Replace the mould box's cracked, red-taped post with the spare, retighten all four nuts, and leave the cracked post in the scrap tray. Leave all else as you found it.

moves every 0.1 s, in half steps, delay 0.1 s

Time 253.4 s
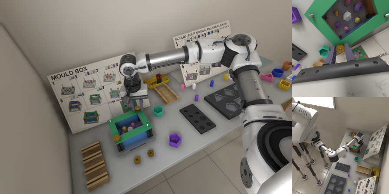C542 R477629373500600500401500510027e566563368

R500498500499610502500
R500498500500572500500
R500500500
hold
hold
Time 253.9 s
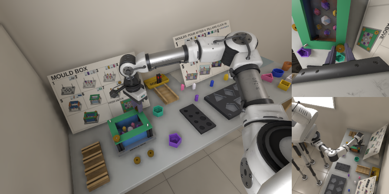C542 R477629373500600500433500574027e566562368

R500500500500502500518
hold
hold
hold
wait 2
R500494500
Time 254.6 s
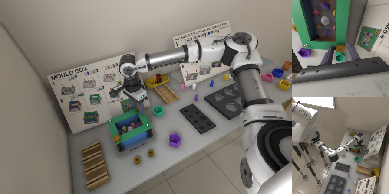C542 R477629373500600500434500575045e566562368

R500482500500496500500
R498468496500484500500
R499456489500470500500e502512504
R501458470500448500500e500528510
R499472446498422499500e495526509
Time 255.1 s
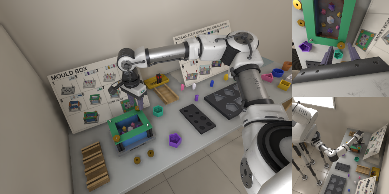C542 R476621371500600500422500563045e566562368

R497484429500402500500e489520507
R496490421500392500500
R498492419500390500500e483504502
R498494419498390499500e478504503
R496494418498388499500
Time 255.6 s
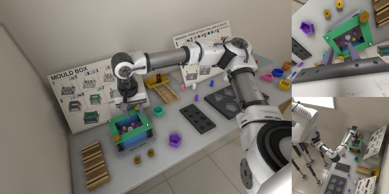C542 R476617351500600500403500474045e564566369

R496494418500388500500
R496496421500388500500
R499500428500390500500
R498510435498390499500
R499524446498390499500e463530504
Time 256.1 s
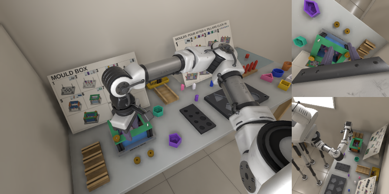C542 R475616331500600500473500404045e555571371

R497538459500388500500e471536505
R498550470500388500500
R499562482500390500500
R499572492498390499500
R500574497498394499500
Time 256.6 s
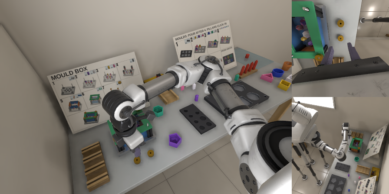C542 R474629322500600500569500428045e547582372

R500570500500402500500
R502556501500422500500
R502538501500448500500
R500520500500472500500
R500508500500488500500
